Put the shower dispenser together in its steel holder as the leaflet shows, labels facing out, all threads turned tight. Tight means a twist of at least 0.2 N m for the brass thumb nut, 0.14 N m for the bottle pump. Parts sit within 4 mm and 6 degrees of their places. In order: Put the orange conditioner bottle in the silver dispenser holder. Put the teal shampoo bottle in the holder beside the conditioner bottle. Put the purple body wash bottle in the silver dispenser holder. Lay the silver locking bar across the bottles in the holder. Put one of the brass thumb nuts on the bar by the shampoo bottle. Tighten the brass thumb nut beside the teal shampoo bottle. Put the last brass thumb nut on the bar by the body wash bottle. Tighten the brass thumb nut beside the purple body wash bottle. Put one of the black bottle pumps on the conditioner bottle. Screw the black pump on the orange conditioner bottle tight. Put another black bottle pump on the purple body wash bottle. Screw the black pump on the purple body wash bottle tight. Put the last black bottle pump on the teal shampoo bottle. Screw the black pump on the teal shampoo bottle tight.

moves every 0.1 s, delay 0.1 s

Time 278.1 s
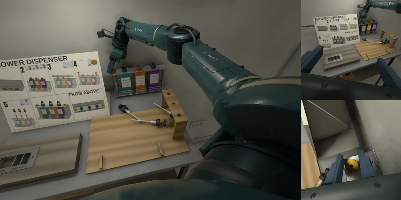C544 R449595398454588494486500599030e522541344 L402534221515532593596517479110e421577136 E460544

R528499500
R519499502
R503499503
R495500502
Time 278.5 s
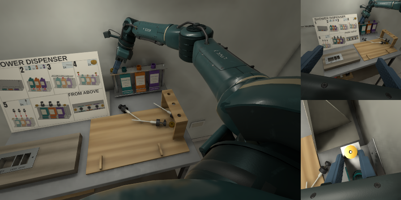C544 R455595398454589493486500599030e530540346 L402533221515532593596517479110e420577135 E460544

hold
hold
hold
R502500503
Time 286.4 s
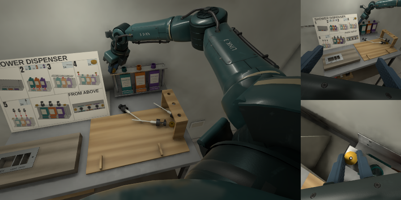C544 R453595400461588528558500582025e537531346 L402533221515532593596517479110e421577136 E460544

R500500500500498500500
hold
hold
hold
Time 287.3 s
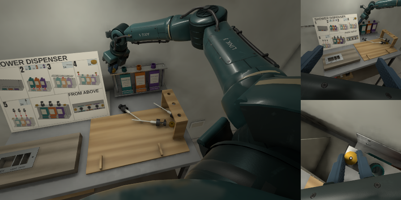C544 R453595400463588530563500578025e536530346 L402533221515532593596517479110e421577136 E460544

R500500500500508500500
hold
hold
R500500500499501500513
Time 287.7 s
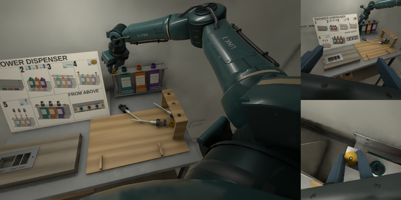C544 R453595400466588533569499572025e535528346 L402533221515532593596517479110e421577135 E460544

hold
hold
R500500500
hold
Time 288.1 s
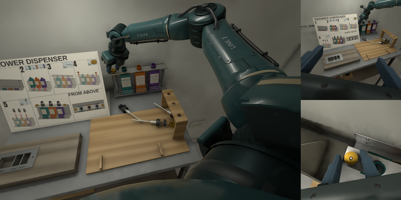C544 R453595400466588533570500572038e535529346 L402533221515532593596517479110e421577136 E460544

hold
R503493497
R508484493
R517474488500497500500
R526469483500493501500
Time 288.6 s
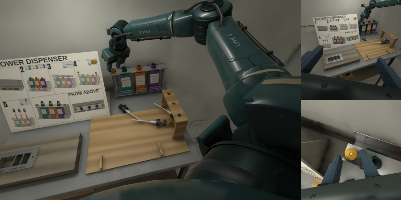C544 R455590398466588533569500572038e538527345 L402533221515532593596517479110e421577135 E460544

R533468480501490502500
R538470478501488501500
R541476476501487501500
R543483475501487501500e553504483
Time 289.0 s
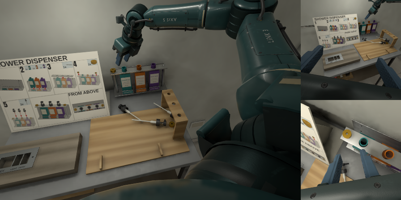C544 R470577389460587529558500582038e558523343 L402533221515532593596517479110e421577136 E460544

R545490475500487502500
R546495473500487502500
R547499473500487501500
R548500473500487501500
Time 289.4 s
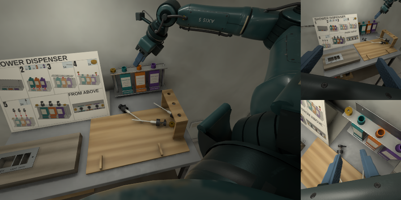C544 R490573378453585521541500591038e581528335 L402533221515532593596517479110e421577136 E460544

R548500472500487502500
R548500472501487502500
R548502473501487501500
R547505473500487501497e525534462
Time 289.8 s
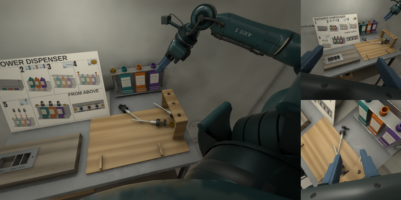C544 R511573366447584513524500597038e599541320 L402533221515532593596517479110e421577136 E460544

R545511475500487502497e520535461
R542518476500487502500
R539526477500487501500
R536533479500487501500
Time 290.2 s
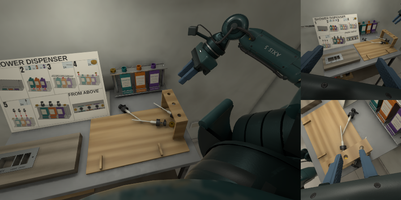C544 R530579356443582503505500600035e609555303 L402533221515532593596517479110e421577136 E460544

R532538481499487501500e506519469
R527541483500488501500e503517473
R515541488500493501500e502511480
R503541493500497500500e501506489
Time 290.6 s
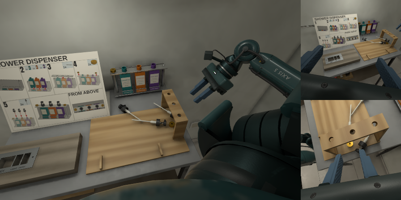C544 R542596348442581493487500599035e612563289 L402533221515532593596517479110e421577135 E460544

R493542497500499500500e499504498
R490541499e498504502
R491533500e498503504
R493523499e498502504
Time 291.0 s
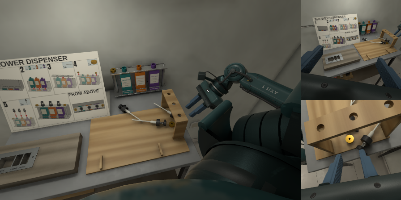C544 R540613346442581491485500599035e612566287 L402533221515532593596517479110e421577135 E460544

R497512500
hold
R500500500
hold
hold
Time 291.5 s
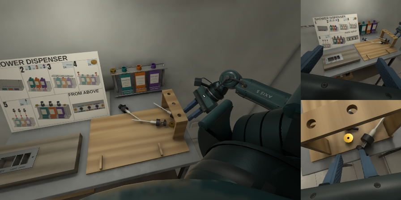C544 R539618346442581492485500599035e612566288 L402533221515532593596517479110e421577136 E460544

hold
R495502499
R489505498
R483509497
R479511496499500500500e496501512
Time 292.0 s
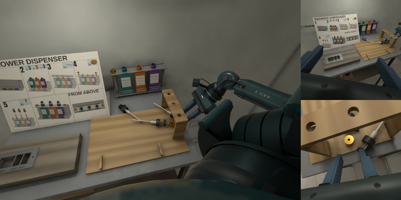C544 R536619346442581492485500599035e611566289 L402533221515532593596517479110e421577136 E460544

R482511497
R486510498
R490510498e500488512
R492511499e502475518
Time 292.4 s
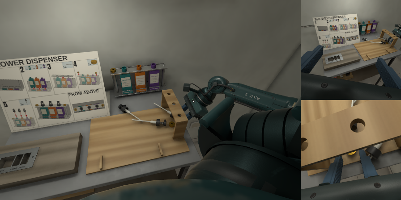C544 R529624344442581491485501599035e610566294 L402533221515532593596517479110e421577135 E460544

R493511499e500469523
R492511499e497470524
R493509499500501500500e495480519
R496507499e496488512
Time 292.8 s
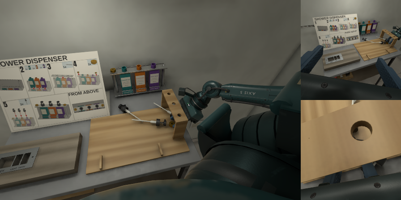C544 R525629344442581491485500599035e609554304 L402533221515532593596517479110e421577136 E460544

hold
hold
hold
R500500500500500500465
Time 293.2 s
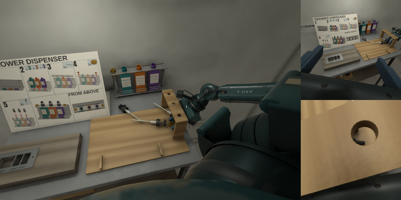C544 R524630344442581491486500599035e608551307 L402533221515532593596517479110e421577136 E460544

hold
hold
hold
hold
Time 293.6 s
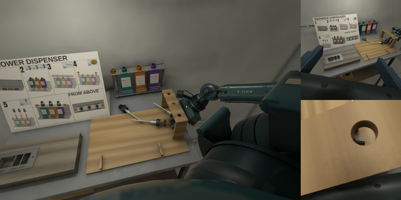C544 R524630344442581491486500599026e608551307 L402533221515532593596517479110e421577136 E460544

hold
R504493501e503499495
R510486501e506495490
R516478502e508494485
R520472502e510496479
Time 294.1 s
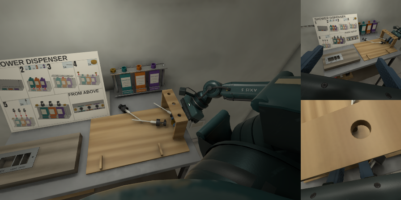C544 R527626344442581491486500599026e609550304 L402533221515532593596517479110e421577135 E460544

R520469502e510500476
R518468502e508503478
R514463503500502500500e506502481
R510459503500504500500e505502483
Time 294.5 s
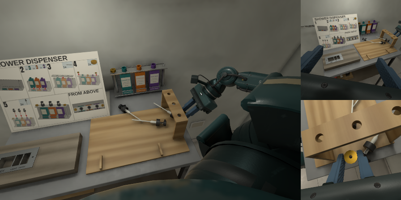C544 R535612345442581492487500599026e614549295 L402533221515532593596517479110e421577136 E460544

R506458505500505500500e502500491
R501461510499506500500e500500500
R495469523499510500500
R489478536500515500500
